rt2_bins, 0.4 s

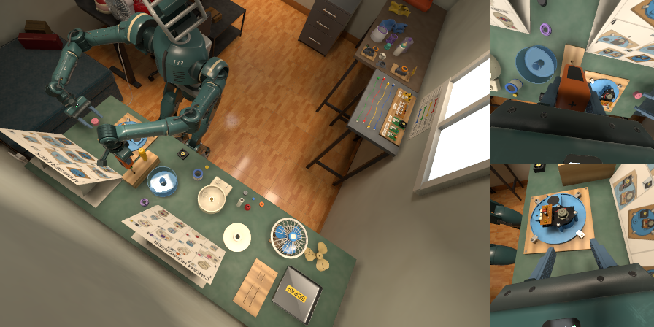R 489 -208 105, -7 70 -71, 99 10 1, 66. L 591 119 253, 0 0 -100, -3 -100 0, 42. Base. Camera 772 634 1273, -42 -6 -91, -51 84 18

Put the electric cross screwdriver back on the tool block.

0 128 128 128 128 128 128 103 128 128 112 128 128 128 181 128 128 128
